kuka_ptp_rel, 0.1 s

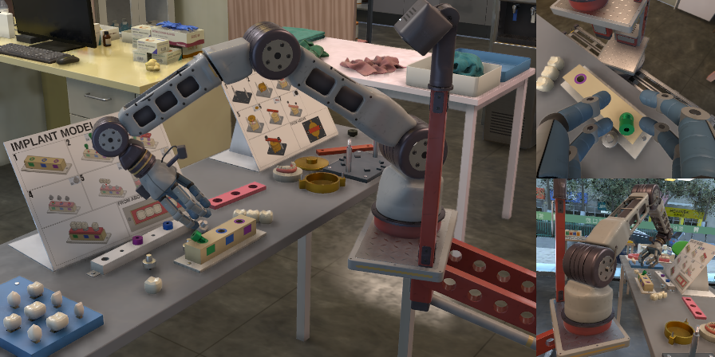R joints -34 49 72 9 103 -80, 703 323 112, -65 -26 -71, -38 92 1, 33, tips 18 -24 147, 18 24 146, -18 24 146, -18 -24 146. Torso joints 369. Base. Camera 82 1785 826, 28 -88 -37, -95 -30 0

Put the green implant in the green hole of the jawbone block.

PTP_REL {A1 -0.01, A2 0.19, A3 -0.05, A4 -0.01, A5 0.06, A6 0.32}
GRIP(32.8)
